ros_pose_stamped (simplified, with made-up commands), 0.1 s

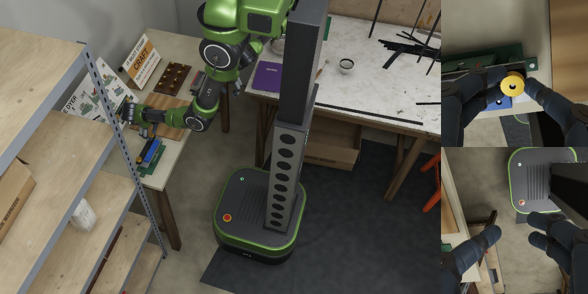R 195 -77 1051, 0 0 -100, -100 -1 0, 27, tips 0 -22 146, 12 21 147, -12 22 146. L 506 126 874, 1 1 -100, -25 -97 -1, 16, tips 0 17 145, 12 -16 146, -12 -17 146. Base. Camera -238 1089 2369, 23 -54 -81, -94 -34 -4
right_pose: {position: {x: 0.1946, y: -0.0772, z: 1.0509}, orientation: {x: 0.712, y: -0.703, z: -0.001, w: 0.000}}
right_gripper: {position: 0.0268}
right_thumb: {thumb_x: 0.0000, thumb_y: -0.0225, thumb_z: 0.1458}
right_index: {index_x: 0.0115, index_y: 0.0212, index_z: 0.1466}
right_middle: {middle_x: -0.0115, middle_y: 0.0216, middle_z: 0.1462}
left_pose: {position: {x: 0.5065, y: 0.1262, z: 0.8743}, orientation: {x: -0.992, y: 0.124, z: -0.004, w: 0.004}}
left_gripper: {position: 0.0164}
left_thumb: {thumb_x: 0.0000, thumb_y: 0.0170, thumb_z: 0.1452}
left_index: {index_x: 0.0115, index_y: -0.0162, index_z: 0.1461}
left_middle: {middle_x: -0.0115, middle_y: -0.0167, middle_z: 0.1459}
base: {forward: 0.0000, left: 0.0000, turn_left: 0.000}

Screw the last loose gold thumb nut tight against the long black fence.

right_pose: {position: {x: 0.1947, y: -0.0771, z: 1.0509}, orientation: {x: 0.712, y: -0.703, z: -0.001, w: 0.001}}
right_gripper: {position: 0.0269}
right_thumb: {thumb_x: 0.0000, thumb_y: -0.0219, thumb_z: 0.1452}
right_index: {index_x: 0.0115, index_y: 0.0208, index_z: 0.1468}
right_middle: {middle_x: -0.0115, middle_y: 0.0220, middle_z: 0.1463}
left_pose: {position: {x: 0.5054, y: 0.1271, z: 0.8750}, orientation: {x: -0.896, y: 0.444, z: 0.001, w: 0.001}}
left_gripper: {position: 0.0015}
left_thumb: {thumb_x: 0.0000, thumb_y: 0.0025, thumb_z: 0.1397}
left_index: {index_x: 0.0115, index_y: -0.0057, index_z: 0.1426}
left_middle: {middle_x: -0.0115, middle_y: -0.0077, middle_z: 0.1434}
base: {forward: -0.0001, left: 0.0001, turn_left: 0.000}
